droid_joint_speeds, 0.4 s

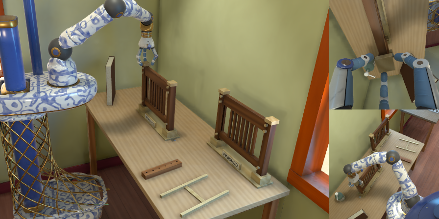R joints 27 49 66 95 132 -68 87, 529 133 1012, 0 0 -100, -81 59 0, 55, tips 0 -36 147, 31 18 147, -31 17 147. Torso joints 591. Base. Camera 6 -1686 1635, 30 85 -44, 95 -32 4

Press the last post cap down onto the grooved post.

[0.00, 0.00, 0.00, 0.01, 0.00, 0.01, 0.00, 0.67, 0.000, 0.013, 0.000, -0.013, -0.005, 0.000, 0.013, -0.005, 0.000, 0.000, 0.000, 0.000, 0.000]
